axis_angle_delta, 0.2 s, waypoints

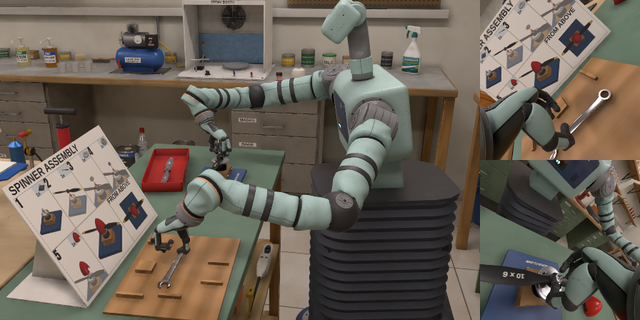R 496 -64 85, 0 1 -100, -71 70 1, 12, tips 14 22 90, 14 57 91, 5 37 62. L 587 464 45, 1 0 -100, -98 20 -1, 14, tips 14 -21 90, 14 -58 92, 5 -37 62. Base. Camera 415 1499 683, 1 -93 -36, -100 -1 -1

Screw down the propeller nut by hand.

right position: -0.1 0.1 0.1; rotation: -0.03 0.00 1.00 19.5; gripper: 1.2; thumb: 0.0 -0.1 0.0; index: 0.0 0.0 0.0; middle: 0.0 0.0 0.0
left position: 0.0 0.0 0.0; gripper: 1.4; thumb: 0.0 0.1 0.0; index: -0.1 0.0 0.0; middle: 0.0 0.0 0.0
base: 0.0 0.0 0.0
